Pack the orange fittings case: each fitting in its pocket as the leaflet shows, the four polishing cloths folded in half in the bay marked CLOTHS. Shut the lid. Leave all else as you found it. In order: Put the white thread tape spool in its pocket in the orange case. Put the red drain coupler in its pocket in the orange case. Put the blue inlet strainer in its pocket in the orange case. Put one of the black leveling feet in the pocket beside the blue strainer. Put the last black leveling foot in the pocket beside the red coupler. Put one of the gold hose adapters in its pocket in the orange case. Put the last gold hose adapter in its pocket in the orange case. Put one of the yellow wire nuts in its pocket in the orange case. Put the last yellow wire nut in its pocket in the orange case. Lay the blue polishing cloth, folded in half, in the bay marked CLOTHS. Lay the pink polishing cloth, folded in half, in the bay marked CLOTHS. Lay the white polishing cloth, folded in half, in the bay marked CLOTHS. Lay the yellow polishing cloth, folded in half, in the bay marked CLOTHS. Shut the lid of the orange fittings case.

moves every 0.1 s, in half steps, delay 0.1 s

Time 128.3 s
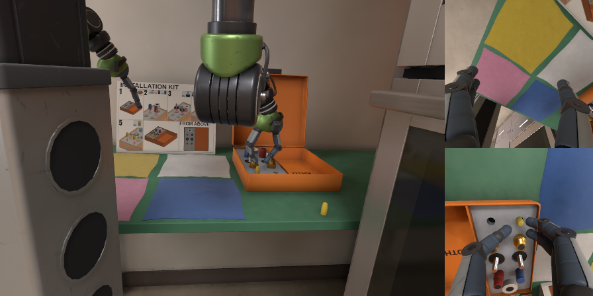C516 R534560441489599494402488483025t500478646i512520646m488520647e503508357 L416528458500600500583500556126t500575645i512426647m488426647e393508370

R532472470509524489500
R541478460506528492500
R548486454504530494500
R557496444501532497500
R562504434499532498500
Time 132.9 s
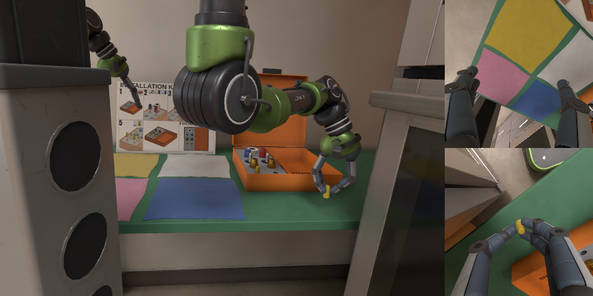C516 R571561404493600503409493540003t500489645i512512647m488507646e498508347 L416527457500600500583500556126t500575645i512426647m488426647e393508370

R468438549500486500500
R460462562500482500500
R455484571500478500500
R447494580500474500500
R443498587501472502500
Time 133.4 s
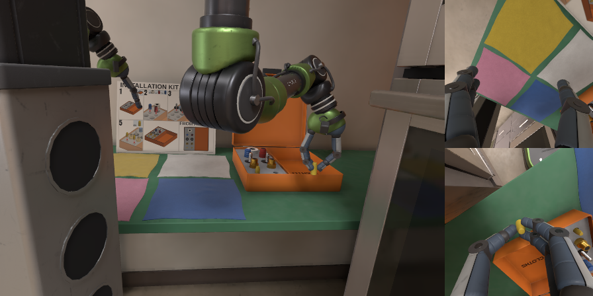C516 R563555416494600501404494528003t500489645i512512647m488507646e501508350 L416528458500600500583500556126t500575645i512426647m488426647e393508370

R442498590501472502500
R443498587501474502500
R450498581503476501500t500505498m500498499
R455502571503480501500
R461512558503486501500
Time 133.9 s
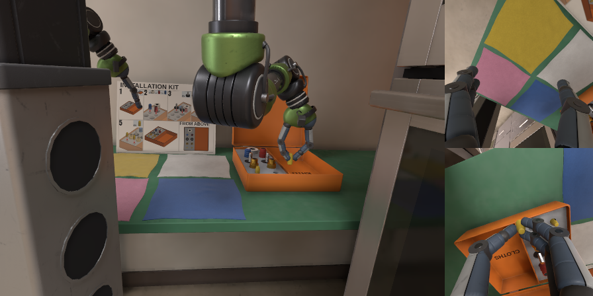C516 R552555434493600500401493509003t500489645i512512647m488508646e504508357 L416528458500600500583500556126t500575645i512426647m488426647e393508370

R468524547500490500500
R474536536500494500500
R481536526500496500500
R490524514
hold
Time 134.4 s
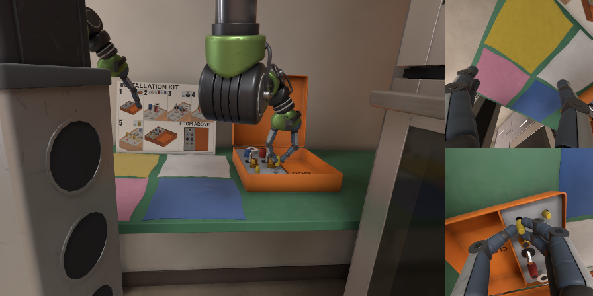C516 R547561442493600499400493504003t500489645i512512647m488508646e505507362 L416528458500600500583500556126t500575645i512426647m488426647e393508369

hold
hold
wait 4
Ri500493497
hold
R500502500
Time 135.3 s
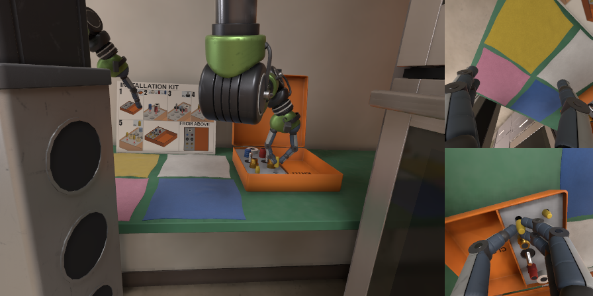C516 R547561443493600500400493504003t500489645i512512647m488508646e505507362 L416528458500600500583500556126t500575645i512426647m488426647e393508369

R502506499499500503500
R503510501497500503500
R502512499
R500512500
R500512500
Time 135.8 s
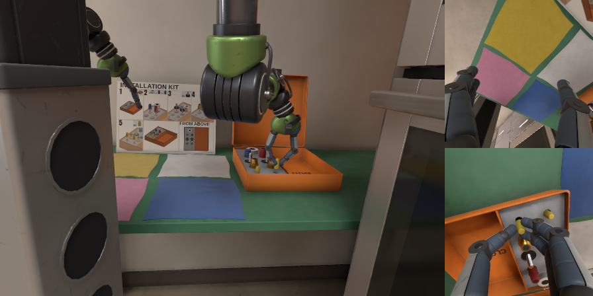C516 R547563443492600498400492505003t500489645i512512647m488508646e506507363 L416528458500600500583500556126t500575645i512426647m488426647e393508369

R500510500
R500508500
R499508498
R499506498
R499508498
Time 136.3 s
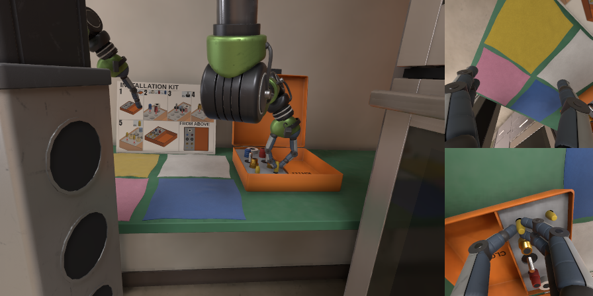C516 R547566443492600498400492505003t500489645i512512647m488508646e506507363 L416527458500600500583500556126t500575645i512426647m488426647e393508369

R499506498
R499508498
R499506498
R499508498
R499506498
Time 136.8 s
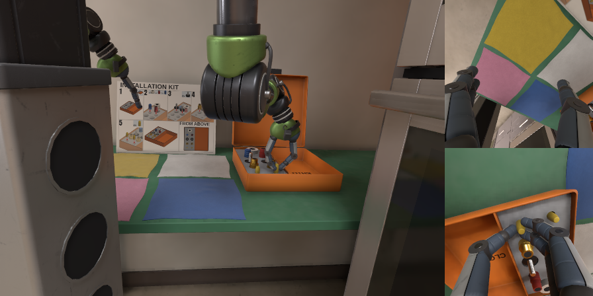C516 R547567443492600498400492505003t500489645i512512647m488508646e506507363 L416527458500600500583500556126t500575645i512426647m488426647e393508369

R499508498
R499506498
R499508498
R499506498
R499506498
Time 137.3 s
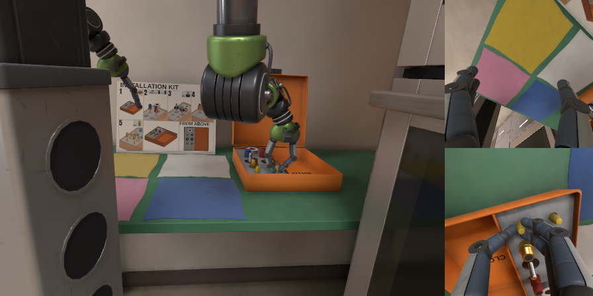C516 R547569443492600498400492505003t500489645i512512647m488508646e506507363 L416527458500600500583500556126t500575645i512426647m488426647e393508369

R499498498
hold
hold
hold
hold
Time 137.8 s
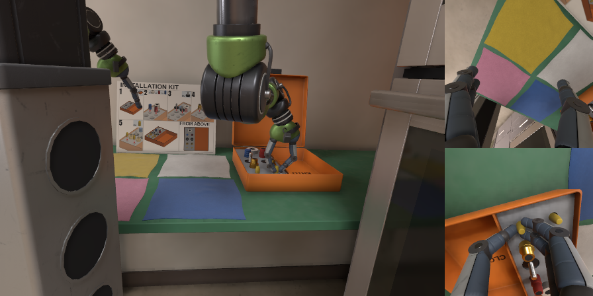C516 R547569443492600498400492505003t500489645i512512647m488508646e506507363 L416528458500600500583500556126t500575645i512426647m488426647e393508370

hold
Rt500503499i500494498m500498500
Rt500501500i500498499m500499500
Rt500499500i500501500m500501500
Rt500498500i500502500m500502500
Rt500497500i500503500m500504500
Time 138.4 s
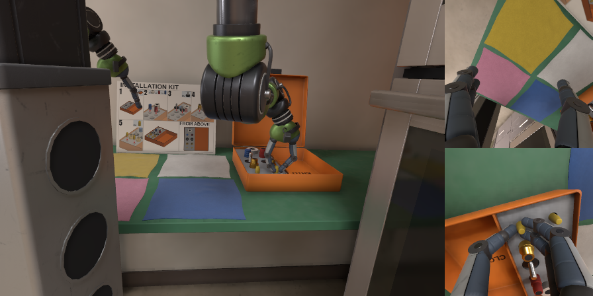C516 R547569443492600498400492505006t500488645i512514647m488509647e506507363 L416528458500600500583500556126t500575645i512426647m488426647e393508369

R499500498t500496500i500504500m500505500
Rt500492500i500507500m500511500
Rt500491500m500510500
Rt500492501i500502500m500506500
Rt500493501m500502500
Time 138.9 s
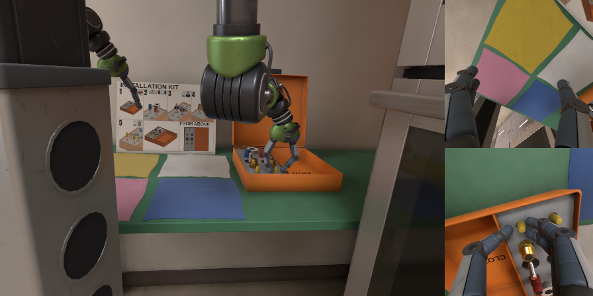C516 R547569443492600498400492505023t500480645i512520647m488519647e506507363 L416527458500600500583500556126t500575645i512426647m488426647e393508369

R499498498
R499486498i500499500
R499470498
R500450500t500498501
R499438498t500503500
R499434498t500504500
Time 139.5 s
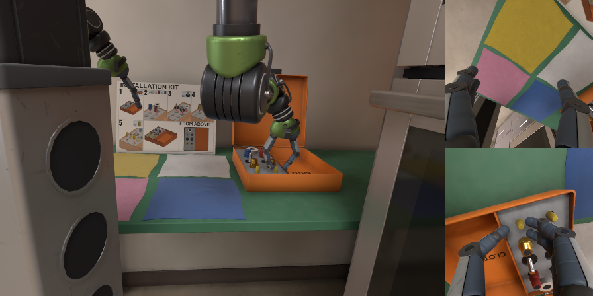C516 R547564443492600498400492505027t500475646i512519647m488519647e506507363 L416528458500600500583500556126t500575645i512426647m488426647e393508370

R499438498
R499456498t500502500
hold
hold
hold
